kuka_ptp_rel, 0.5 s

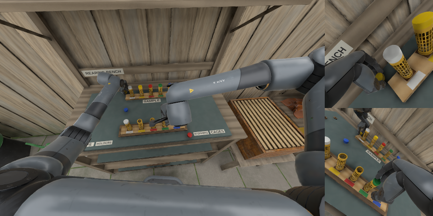R joints 91 51 -92 126 -130 68 -87, 416 3 141, 0 1 -100, 97 23 0, 37, tips 16 20 124, 26 73 125, 6 73 125, -13 40 64. L joints 32 30 -16 70 32 -58 8, 706 321 38, 0 0 -100, -100 10 0, 20, tips 17 -28 123, 25 -64 125, 6 -64 125, -13 -40 64. Torso joints 735. Base. Head 3 53. Camera 124 4 622, 60 3 -80, 5 -100 0

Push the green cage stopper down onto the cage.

R: PTP_REL {A1 -1.64, A2 -0.11, A3 -2.38, A4 -0.77, A5 -3.39, A6 -3.99, A7 -2.52}
R: GRIP(37.6)
R: SET_thumb({thumb_x 0.9, thumb_y 0.7, thumb_z 0.0})
R: SET_ring({ring_x 0.2, ring_y 0.2, ring_z 1.1})
L: PTP_REL {A1 0.44, A2 -0.13, A3 -0.12, A4 -0.83, A5 0.16, A6 0.22, A7 -0.22}
L: GRIP(4.8)
L: SET_ring({ring_x -0.1, ring_y -1.0, ring_z -4.8})
